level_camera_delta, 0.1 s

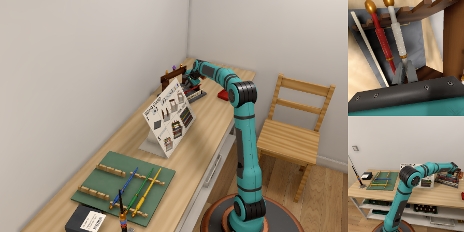R 110 1148 1875, -35 86 36, -60 -50 62, 9. Camera 2004, 1 60 80, 100 -2 0

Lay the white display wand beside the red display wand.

R501502500500500499491
